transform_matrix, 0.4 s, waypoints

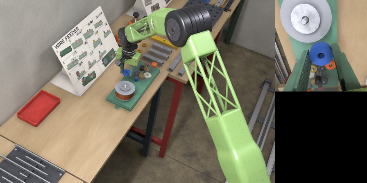R 976 -44 127, 0 0 -100, 78 62 0, 37. Base. Camera -82 691 1352, 55 -42 -72, -53 -84 9
matrix: -0.620 0.785 0.004 0.976 0.785 0.620 -0.003 -0.044 -0.005 0.001 -1.000 0.127; gripper: 0.037
base: 0.000 0.000 0.000

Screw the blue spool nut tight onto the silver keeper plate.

matrix: -0.932 0.361 0.001 0.939 0.361 0.932 -0.001 -0.018 -0.001 0.000 -1.000 0.135; gripper: 0.026
